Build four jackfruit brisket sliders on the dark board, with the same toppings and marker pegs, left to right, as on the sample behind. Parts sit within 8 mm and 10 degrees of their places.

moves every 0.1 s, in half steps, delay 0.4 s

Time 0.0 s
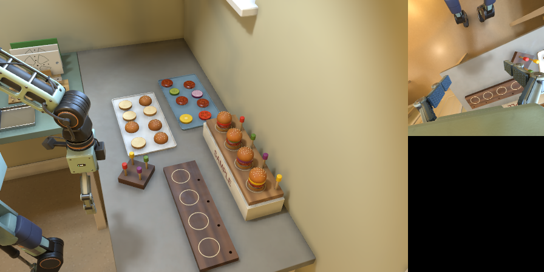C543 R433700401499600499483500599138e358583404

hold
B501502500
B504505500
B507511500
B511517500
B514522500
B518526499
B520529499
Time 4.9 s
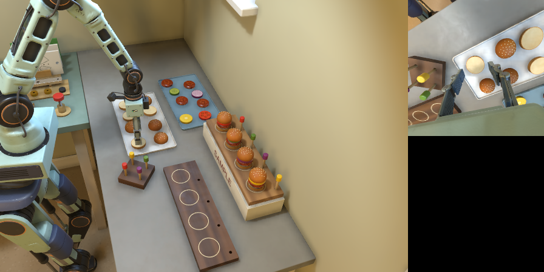C543 R446744505500600500484500599069e407597486

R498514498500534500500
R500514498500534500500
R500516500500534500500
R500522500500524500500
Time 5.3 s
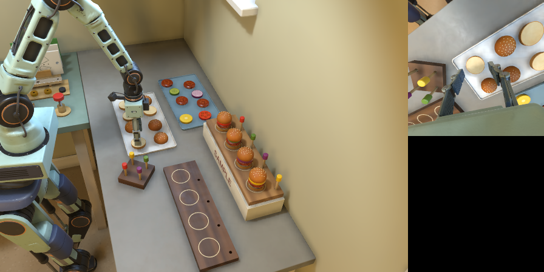C543 R446745505500600500494500600069e407597487

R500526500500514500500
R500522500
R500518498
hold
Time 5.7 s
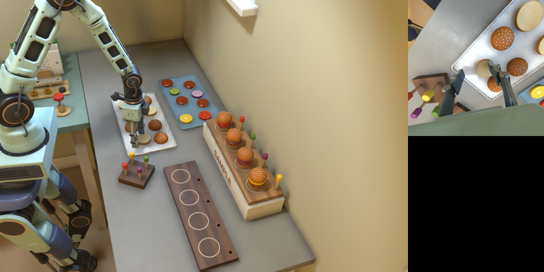C543 R446749505500600500522500598069e409600491

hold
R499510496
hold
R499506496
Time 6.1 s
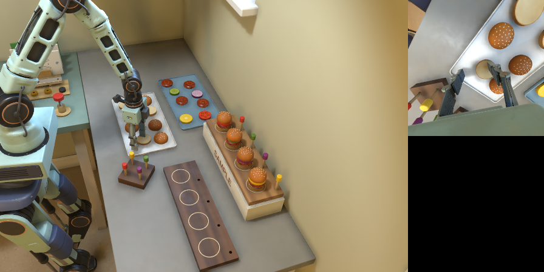C543 R446752505500600501526499597069e410601491

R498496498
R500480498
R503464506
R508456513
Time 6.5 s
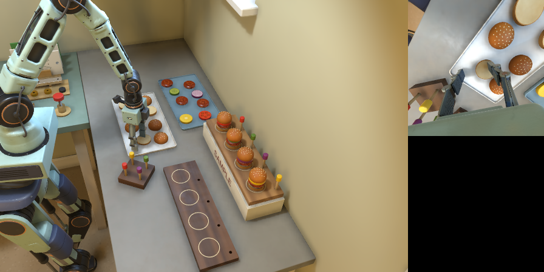C543 R446752505500600502526498597069e411601491

R517470526
R520490531
R515500524
R507502511
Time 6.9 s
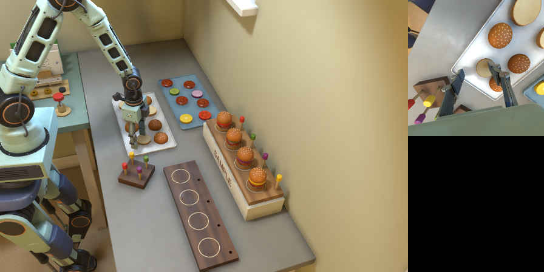C543 R446748505500600500526500597069e408599490

R502500502
R502500502
hold
hold
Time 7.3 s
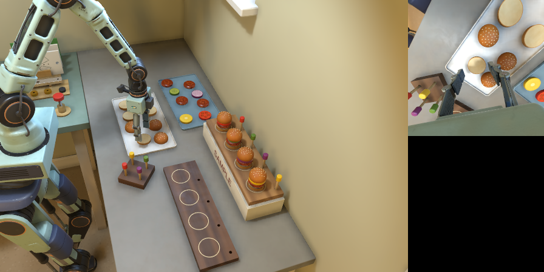C543 R450744511500600500526500597069e406599492

R500510500
R500522498
R502534498
R502540500
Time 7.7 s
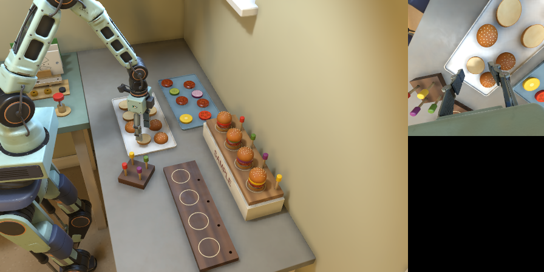C543 R450744511500600500526500597069e406599493

R500532500
R500518500
hold
hold
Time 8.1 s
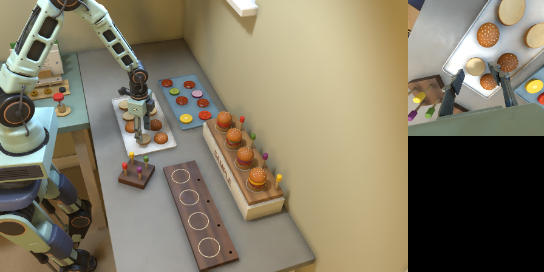C543 R450749511500600500526500597069e409602494

R500500500
hold
R500500500500500500477
hold
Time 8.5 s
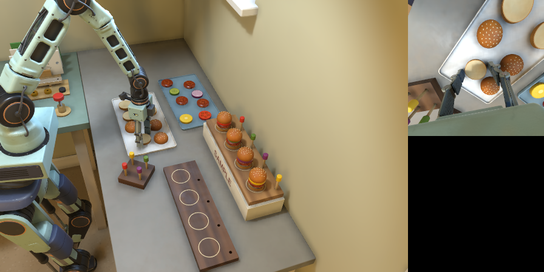C543 R450753511500600500526500597069e412605496

hold
hold
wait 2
R500498500
R500486500
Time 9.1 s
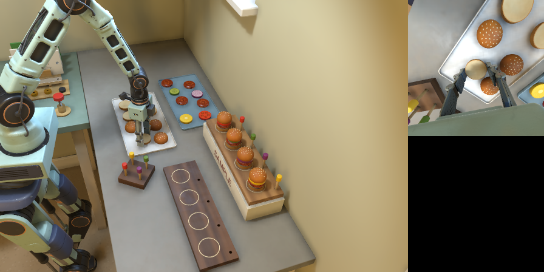C543 R450753511500600500526500597055e412605496

R500470498
R503454494
R510450487
R529464465
